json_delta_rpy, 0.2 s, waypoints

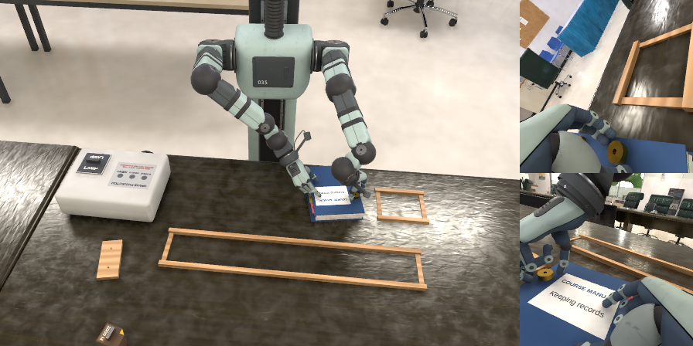R 492 143 44, -4 65 -76, 100 7 2, 34, tips 17 8 105, 15 73 106, 5 37 61, -8 34 54. L 524 265 50, 1 0 -100, 81 -59 1, 34, tips 12 -17 104, 20 -62 105, 5 -64 105, -8 -34 51. Base. Camera 1559 -21 1170, -71 -1 -71, -2 100 0

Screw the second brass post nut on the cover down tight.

{"right": {"position": {"x": -2.8, "y": -0.5, "z": -9.2}, "rotation": {"roll": -1.1, "pitch": 0.9, "yaw": 0.4}, "grip": 0.47, "thumb": {"thumb_x": -4.8, "thumb_y": -3.5, "thumb_z": -0.2}, "index": {"index_x": -2.0, "index_y": 0.1, "index_z": -0.2}, "middle": {"middle_x": 0.2, "middle_y": 0.1, "middle_z": -1.7}, "ring": {"ring_x": 0.0, "ring_y": 0.0, "ring_z": -1.5}}, "left": {"position": {"x": 0.9, "y": 0.8, "z": -0.8}, "rotation": {"roll": 0.0, "pitch": 0.1, "yaw": 2.5}, "grip": 0.45, "thumb": {"thumb_x": 0.1, "thumb_y": 1.2, "thumb_z": 0.0}, "index": {"index_x": 0.0, "index_y": -0.8, "index_z": 0.0}, "middle": {"middle_x": 0.0, "middle_y": -0.2, "middle_z": 0.0}, "ring": {"ring_x": -1.0, "ring_y": -0.1, "ring_z": 3.9}}, "base": {"forward": 0.1, "left": 0.0, "turn_left": 0.0}}
